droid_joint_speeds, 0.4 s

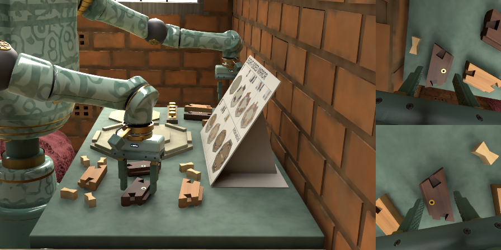R joints 71 32 -90 84 97 -89 -19, 490 -172 848, 0 0 -100, -99 -16 0, 60. L joints 49 52 -26 42 87 -104 -58, 462 621 884, 0 0 -100, -92 -40 0, 60. Torso joints 377. Base. Camera 936 -998 1284, -35 89 -29, 93 37 2

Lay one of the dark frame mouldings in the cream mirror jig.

[0.00, 0.00, 0.00, 0.00, 0.00, 0.00, 0.00, 0.95, 0.01, 0.00, 0.00, -0.01, 0.00, 0.00, 0.00, 0.46, 0.000, 0.000, 0.000, 0.000]
